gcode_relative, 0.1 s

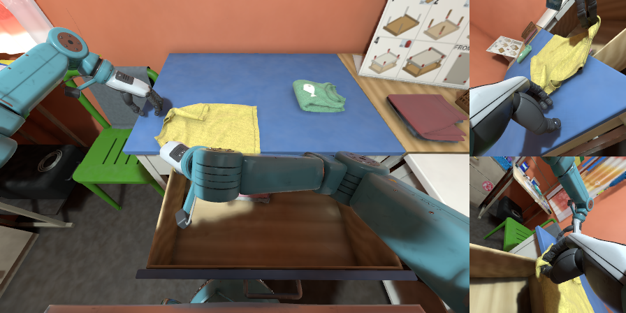R 450 133 806, 30 10 -95, 59 76 27, 0, tips 14 45 122, 23 56 125, 4 55 124. L 663 284 805, 8 0 -100, -13 99 -1, 32, tips 16 -24 124, 21 -70 125, 4 -70 125. Base. Head 0 55. Camera 219 0 1180, 57 0 -82, 0 -100 0

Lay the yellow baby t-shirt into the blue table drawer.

T2 G91 G1 X-4.6 Y-3.8 Z17.2 A0.0 B0.0 C0.0 S29.6
